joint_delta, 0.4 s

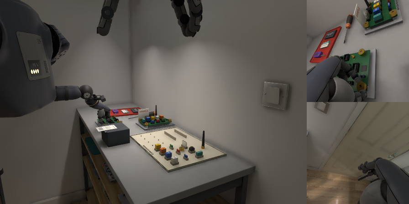R joints 118 73 -77 131 91 -95 58, 400 -270 454, 0 0 -100, 100 0 0, 96, tips 15 -12 123, 21 106 124, 4 106 125, -13 107 122, -28 104 102. L joints -52 20 47 121 25 -57 36, 186 566 42, -1 0 -100, -59 -81 1, 7, tips 17 -31 124, 16 -62 124, 6 -45 63, -10 -43 56, -22 -42 51. Torso joints 819. Base. Camera 389 -574 414, 6 97 -21, 100 -6 0

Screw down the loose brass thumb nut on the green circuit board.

R501500501501501499501500 L493495518490560532413505t500504500i500498500m500500500r500501500l500501500 B500500500
